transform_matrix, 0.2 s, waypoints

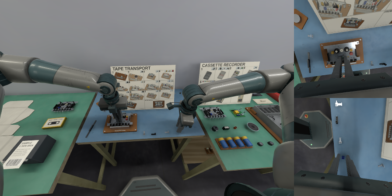R 410 -212 32, -1 0 -100, 98 -21 -1, 25. L 473 133 59, 0 0 -100, -1 -100 0, 10. Base. Camera 137 -6 558, 71 -5 -70, -7 -100 0
right matrix: 0.212 0.977 -0.006 0.410 0.977 -0.212 -0.002 -0.212 -0.003 -0.006 -1.000 0.032; gripper: 0.025
left matrix: 1.000 -0.010 -0.002 0.473 -0.010 -1.000 0.000 0.133 -0.002 0.000 -1.000 0.059; gripper: 0.010
base: 0.000 0.000 0.000

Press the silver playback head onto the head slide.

right matrix: 0.210 0.978 -0.005 0.410 0.978 -0.210 -0.002 -0.212 -0.003 -0.004 -1.000 0.032
left matrix: 1.000 -0.010 -0.001 0.473 -0.010 -1.000 0.000 0.133 -0.001 0.000 -1.000 0.056; gripper: 0.000
